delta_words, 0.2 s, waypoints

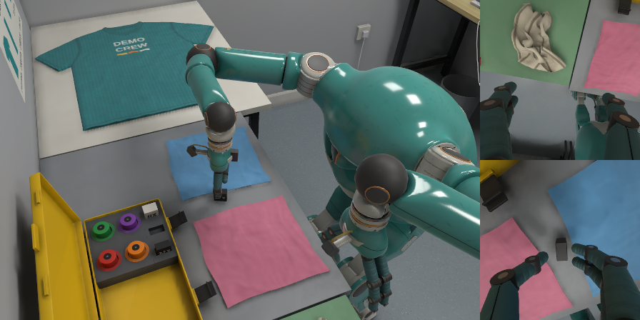R -56 852 777, -4 100 0, 8 1 100, 36, tips 0 -27 145, 12 26 147, -12 26 146. L 200 677 417, 0 100 0, -48 0 88, 126, tips 0 75 145, 12 -74 147, -12 -74 147. Base. Camera 1689, 0 70 72, 100 0 0

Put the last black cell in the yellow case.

R right 1 down 12 close 1t500500500i500500500m500500500
